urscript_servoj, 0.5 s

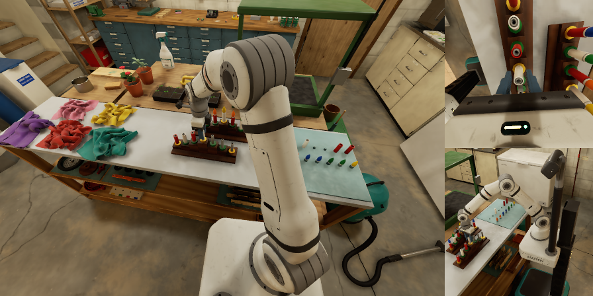R joints -34 32 98 0 50 -52, 516 312 142, 0 0 -100, 100 -7 0, 31. Torso joints 562. Base. Camera -1 159 707, 62 7 -79, 11 -99 0
servoj([-0.5990, 0.5555, 1.7055, 0.0044, 0.8811, -0.9012])
rq_move(182)
set_torso([0.562])
set_base([0.000, 0.000, 0.0000])

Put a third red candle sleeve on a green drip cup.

servoj([-0.5956, 0.5239, 1.6911, 0.0043, 0.9267, -0.9044])
rq_move(177)
set_base([0.000, 0.000, -0.0001])
